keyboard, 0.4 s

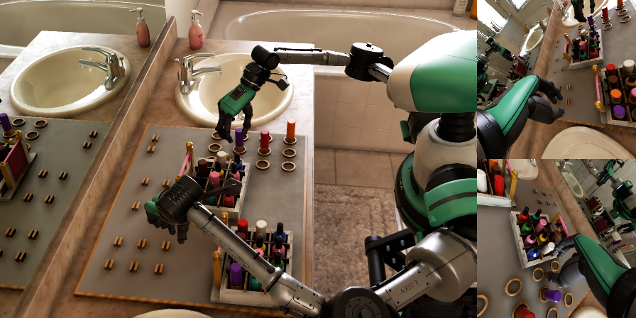R -10 836 1122, 0 100 0, -82 0 -57, 38, tips 15 21 124, 24 73 125, 7 73 125, -10 40 66, -21 39 60. L -125 768 696, 0 100 1, 39 1 -92, 14, tips 15 -32 124, 24 -61 125, 6 -61 126, -10 -40 66, -21 -40 59. Base. Camera 972, 0 64 77, 100 1 0

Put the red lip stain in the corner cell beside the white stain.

R> d47 f4 w40 e15 L> x1
